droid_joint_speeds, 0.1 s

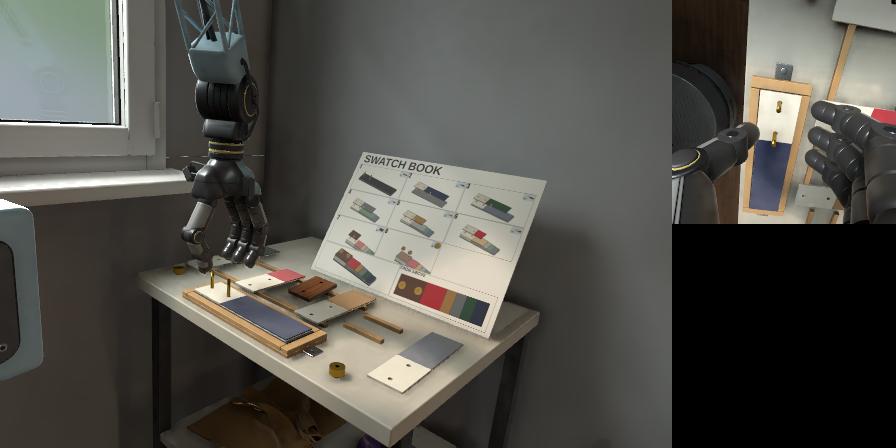R joints -24 44 -3 106 4 30 22, 654 244 883, 0 0 -100, 100 -6 0, 52, tips 0 -39 176, 30 37 178, 0 37 178, -30 37 178. Torso joints 569. Camera 70 -338 1158, 83 50 -24, 53 -84 9

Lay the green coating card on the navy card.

[0.09, 0.08, 0.24, -0.27, -0.32, 0.16, -0.67, 0.66, 0.000, 0.000, 0.000, 0.000, 0.000, 0.000, 0.000, 0.000, 0.000, 0.000, 0.000, 0.000, 0.000]
